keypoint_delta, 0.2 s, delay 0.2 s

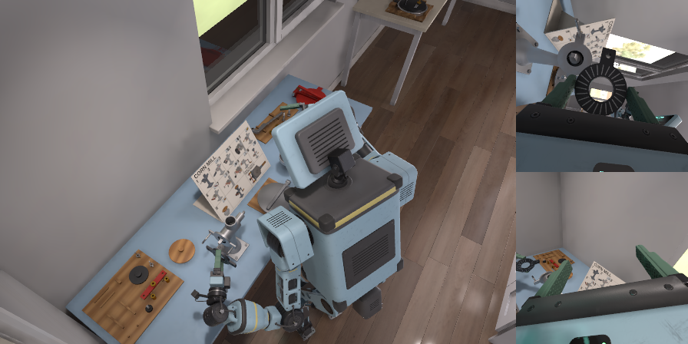R 91 1008 1000, -99 7 -9, -11 -41 90, 110. L -163 1319 587, 1 0 100, -1 -100 0, 86. Base. Camera 1561, -1 80 60, 100 1 0

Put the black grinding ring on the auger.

R500500500 L489516511500510500500490501 B500500500
